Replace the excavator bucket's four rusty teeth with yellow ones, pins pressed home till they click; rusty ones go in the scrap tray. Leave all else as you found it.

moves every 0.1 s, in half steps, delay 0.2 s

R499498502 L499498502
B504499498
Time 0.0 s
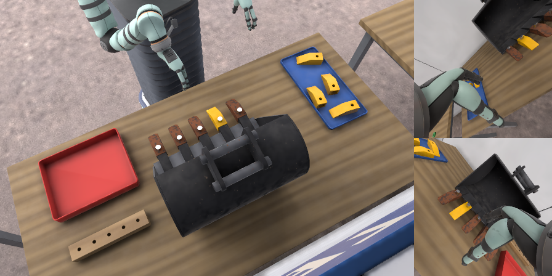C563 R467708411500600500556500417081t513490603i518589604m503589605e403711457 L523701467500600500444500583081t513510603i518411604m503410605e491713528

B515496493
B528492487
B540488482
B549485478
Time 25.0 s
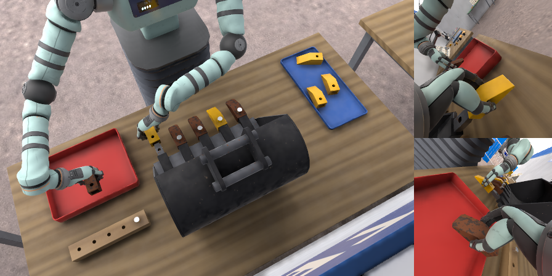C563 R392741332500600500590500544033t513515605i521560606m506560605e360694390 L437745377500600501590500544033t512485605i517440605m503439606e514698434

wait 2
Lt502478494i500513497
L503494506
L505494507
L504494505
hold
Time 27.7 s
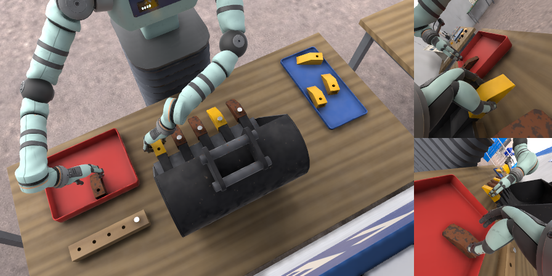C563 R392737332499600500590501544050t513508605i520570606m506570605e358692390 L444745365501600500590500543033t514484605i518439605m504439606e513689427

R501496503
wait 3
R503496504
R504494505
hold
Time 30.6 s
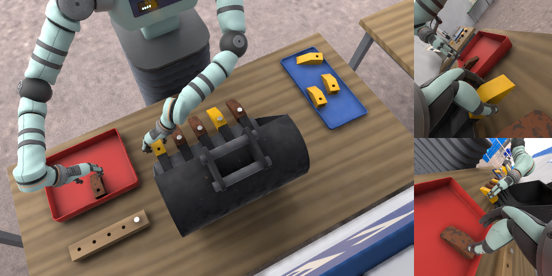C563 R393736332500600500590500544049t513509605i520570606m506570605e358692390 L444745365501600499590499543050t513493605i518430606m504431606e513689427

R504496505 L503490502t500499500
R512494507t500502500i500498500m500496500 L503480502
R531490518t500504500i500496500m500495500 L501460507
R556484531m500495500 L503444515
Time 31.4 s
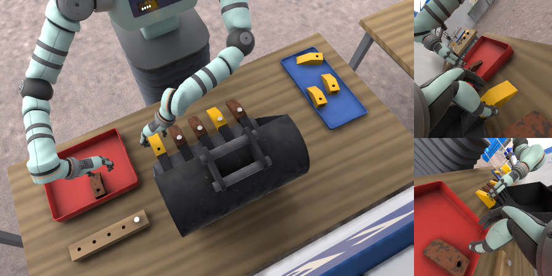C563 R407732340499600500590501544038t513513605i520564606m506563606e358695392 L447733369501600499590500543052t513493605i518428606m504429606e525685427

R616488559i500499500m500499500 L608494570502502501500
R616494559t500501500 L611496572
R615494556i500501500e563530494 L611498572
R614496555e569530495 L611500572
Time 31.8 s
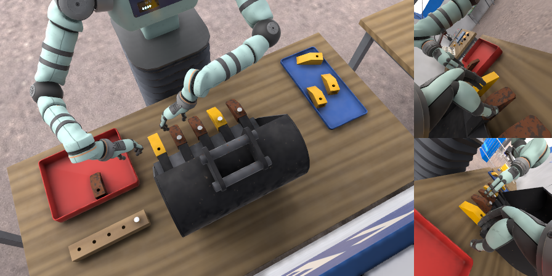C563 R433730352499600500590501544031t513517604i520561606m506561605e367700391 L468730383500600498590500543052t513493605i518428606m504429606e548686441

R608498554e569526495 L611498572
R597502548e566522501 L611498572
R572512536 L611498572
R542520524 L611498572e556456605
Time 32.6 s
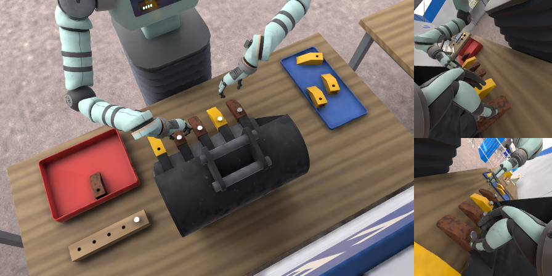C563 R465734368499600500590500544032t513517605i520562606m506561605e386708393 L517730414500600498590500543052t513493605i518428606m504429606e577672486

L609504571501490498500
R499498502 L610508569502478501500
L610512569502462501500
L609516571501448498500
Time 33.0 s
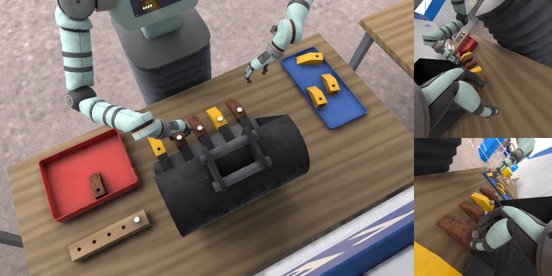C563 R465735368500600500590500544032t513517605i520562606m506561605e386709393 L541731429500600499588500548052t513493605i518428606m504429606e578659507

L608516570501442498500
L606514569502440501500
L606514569502438501500
L605516566501438498500
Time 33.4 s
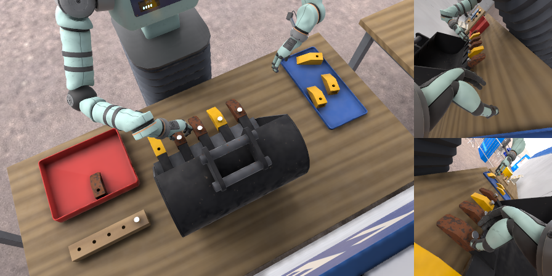C563 R465735368500600500590500544032t513517605i520562606m506561605e387709393 L566734445500600499562501578052t513493605i518428606m504429606e574646521

L601516566501440498500
L592512561501446498500
L569508545501460498500
L541504530500474500500
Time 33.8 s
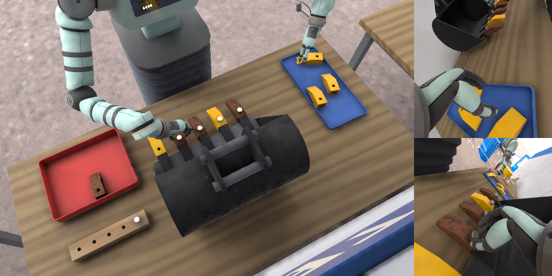C563 R465735368500600500590500544032t513517605i520562606m506561605e387709393 L589738460499600500520500598052t513493605i518428606m504429606e572641526

L517500514
hold
hold
hold
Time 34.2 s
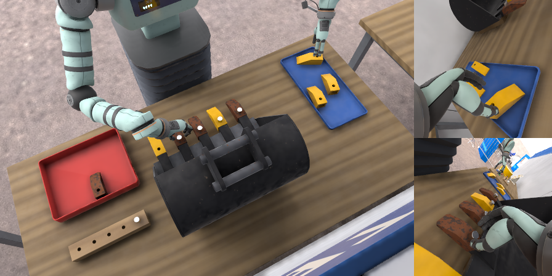C563 R465735368500600500590500544032t513517605i520562606m506561605e387709393 L598740465499600500504500600052t513493605i518428606m504429606e571642527

hold
L497496501500498500500
R496498500 L496496500
L494496499
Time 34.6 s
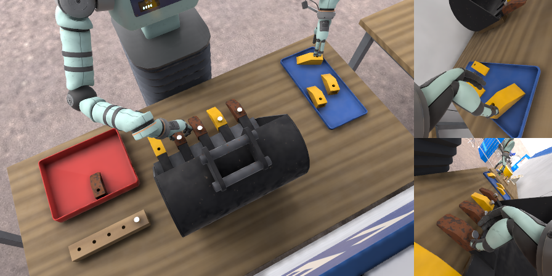C563 R465735368500600500590500544032t513517605i520562606m506561605e387709393 L598740465499600500503500600052t513493605i518428606m504429606e571642527

R496498500 L494496499
hold
hold
R496504503t500502500i500498500m500498500
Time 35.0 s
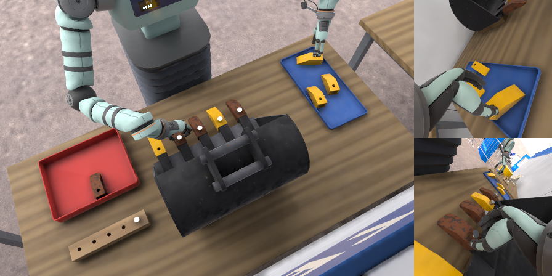C563 R465735368500600500590500544032t513517605i520562606m506561605e386709393 L597740465499600500503500600052t513493605i518428606m504429606e571642527

R496510503t500506500i500494500m500494500
R497512501
R497510501t500505500i500494500m500494500
R497506501t500505500i500494500m500494500
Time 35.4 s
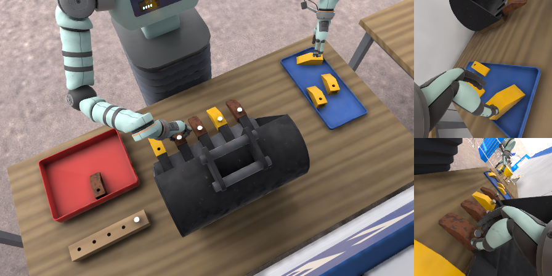C563 R465737368500600500590500544023t513521605i520557606m506557606e386709394 L597740465499600500503500600052t513493605i518428606m504429606e571642527

Rt499504500i500494500m500494500
Rt499505500i500494500m500494500
Rt500505500m500499500
Rt501510497i499495498m499494497
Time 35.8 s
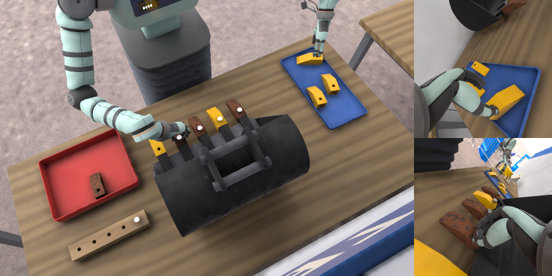C563 R465738368500600500590500544013t513526605i521551606m506551606e386710394 L597740465499600500503500600052t513493605i518428606m504429606e571642527

Rt502520492i498490496m499490495
Rt503524489i497488494m499487493
Rt502519492i498491496m499490495
Rt502518493
R497494501
R497490501
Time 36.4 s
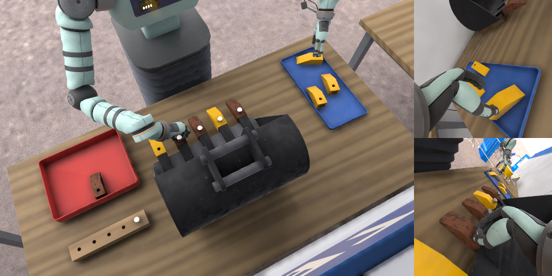C563 R465738368500600500590500544010t513528604i521550605m505550605e386710394 L597740465499600500503500600052t513493605i518428606m504429606e571642527

R497484501t502519492i497490496m500489495
R497476501t502522491i497489496m500488494
R497472501t502524489i497487495m500487493
R499476502t502525489m499486493
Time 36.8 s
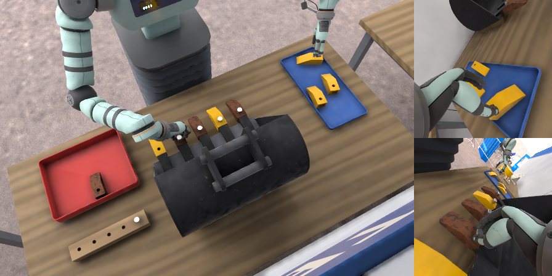C563 R465737368499600500590500544010t513528604i520550605m505551606e386709394 L597740465499600500503500600052t513493605i518428606m504429606e571642527

R499474502
R497480501
hold
hold
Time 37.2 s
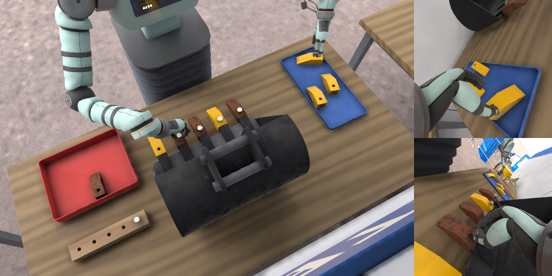C563 R465733368500600500590500544008t513529604i520550605m503550605e386708392 L597740465499600500503500600052t513493605i518428606m504429606e571642527

R497486501t502522491m502488494
R496472500t501518493i498489496m502490495
R486466497t501516494i498491497m502491496
R473472491t500514495m500492496e484492496
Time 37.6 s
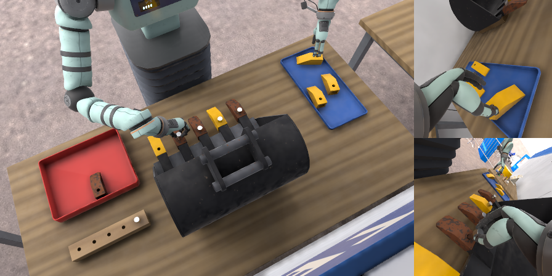C563 R465730368500600500590500544009t513529604i520550605m504550606e385706390 L597740465499600500503500600052t513493605i518428606m504429606e571642527

R453484481t500511497i499493498m500493497
R440494473t499508497i499494498m500495497
R436498471i499495498
R443502475t500508497
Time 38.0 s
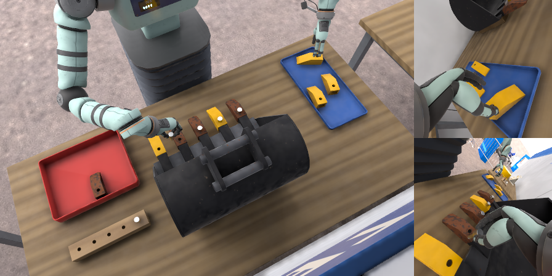C563 R456726364500600500590500544010t512527604i520550605m505550606e379704389 L597740465499600500503500600052t513493605i518428606m504429606e571642527

R463510484t501508498i499496499m500495498
R481514494
R491512500
R497506501
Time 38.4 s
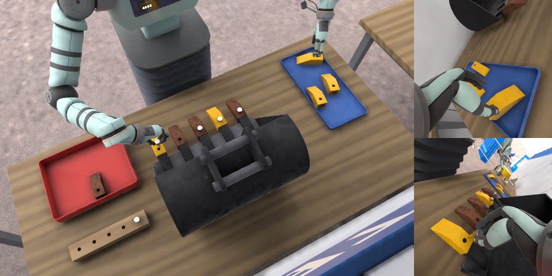C563 R447729360500600500590500544011t512527604i520549605m505550605e373703391 L597740465499600500503500600052t513493605i518428606m504429606e571642527

hold
R497498501
hold
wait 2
R497500501t502508498
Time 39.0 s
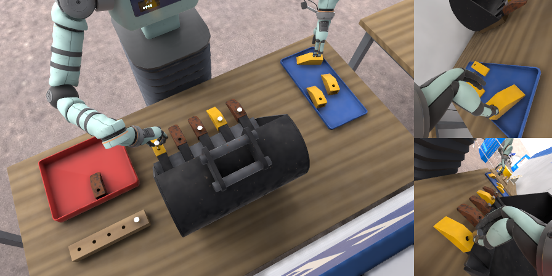C563 R447730360500600500590500544011t512527604i520549605m505550605e373703391 L597740465499600500503500600052t513493605i518428606m504429606e571642527

R497504501m500496498
R497506501
R499506502
R499506502
R497504501
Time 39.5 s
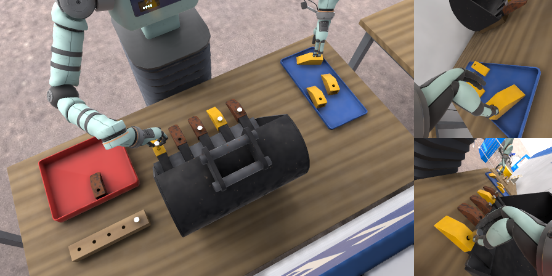C563 R447731360500600500590500544011t512527604i520550605m505550605e373704392 L597740465499600500503500600052t513493605i518428606m504429606e571642527

hold
hold
hold
R497504501t502512496i498494497m500494497e507510508
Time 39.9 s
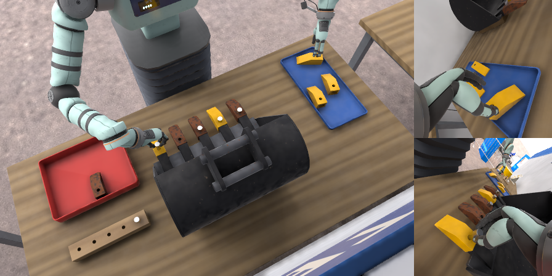C563 R447732360500600500590500544011t512527604i520550605m505550605e374704392 L597740465499600500503500600052t513493605i518428606m504429606e571642527

R497512501t502515495i498492497m500493497e508512511
R497516501
R499520502t502516494m500492497
R497522501t502518493i498490496m500491496
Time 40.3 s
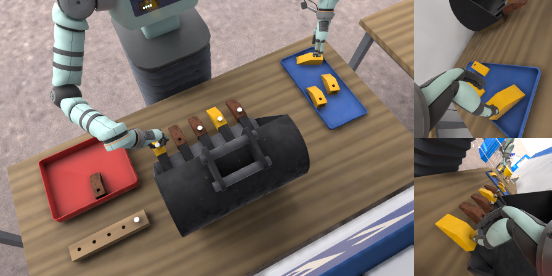C563 R447735360500600500590500544010t513527604i520549605m505550605e375706393 L597740465499600500503500600052t513493605i518428606m504429606e571642527

R497522501t503520492i498489496m499490496
R497524501t503521492
R497520501
hold
